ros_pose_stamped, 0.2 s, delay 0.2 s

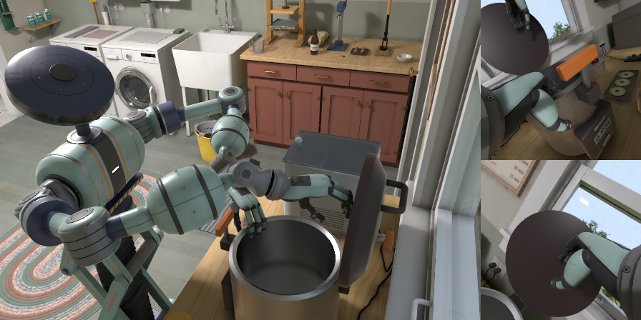R 771 -98 471, 47 15 -87, 82 28 50, 41, tips 15 19 124, 21 75 126, 4 75 125, -13 78 122. L 520 17 237, 16 -33 -93, -82 47 -31, 49, tips 15 -14 124, 21 -78 125, 4 -78 125, -12 -78 121. Camera 846 -780 1061, -32 77 -55, 94 34 -6
right_pose: {position: {x: 0.7713, y: -0.0983, z: 0.4705}, orientation: {x: 0.564, y: 0.784, z: 0.208, w: 0.152}}
right_gripper: {position: 0.0411}
right_thumb: {thumb_x: 0.0151, thumb_y: 0.0187, thumb_z: 0.1244}
right_index: {index_x: 0.0214, index_y: 0.0746, index_z: 0.1256}
right_middle: {middle_x: 0.0041, middle_y: 0.0751, middle_z: 0.1252}
right_ring: {ring_x: -0.0127, ring_y: 0.0777, ring_z: 0.1223}
left_pose: {position: {x: 0.5197, y: 0.0167, z: 0.2373}, orientation: {x: 0.478, y: -0.858, z: 0.186, w: 0.009}}
left_gripper: {position: 0.0491}
left_thumb: {thumb_x: 0.0145, thumb_y: -0.0136, thumb_z: 0.1244}
left_index: {index_x: 0.0214, index_y: -0.0779, index_z: 0.1254}
left_middle: {middle_x: 0.0043, middle_y: -0.0775, middle_z: 0.1247}
left_ring: {ring_x: -0.0123, ring_y: -0.0779, ring_z: 0.1209}

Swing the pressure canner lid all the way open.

right_pose: {position: {x: 0.7684, y: -0.0985, z: 0.4697}, orientation: {x: 0.563, y: 0.786, z: 0.205, w: 0.151}}
right_gripper: {position: 0.0415}
right_thumb: {thumb_x: 0.0146, thumb_y: 0.0188, thumb_z: 0.1250}
right_index: {index_x: 0.0214, index_y: 0.0748, index_z: 0.1257}
right_middle: {middle_x: 0.0041, middle_y: 0.0753, middle_z: 0.1252}
right_ring: {ring_x: -0.0137, ring_y: 0.0856, ring_z: 0.1222}
left_pose: {position: {x: 0.5184, y: 0.0184, z: 0.2376}, orientation: {x: 0.479, y: -0.858, z: 0.187, w: 0.009}}
left_gripper: {position: 0.0339}
left_thumb: {thumb_x: 0.0146, thumb_y: -0.0144, thumb_z: 0.1240}
left_index: {index_x: 0.0200, index_y: -0.0668, index_z: 0.1234}
left_middle: {middle_x: 0.0042, middle_y: -0.0755, middle_z: 0.1247}
left_ring: {ring_x: -0.0123, ring_y: -0.0798, ring_z: 0.1215}
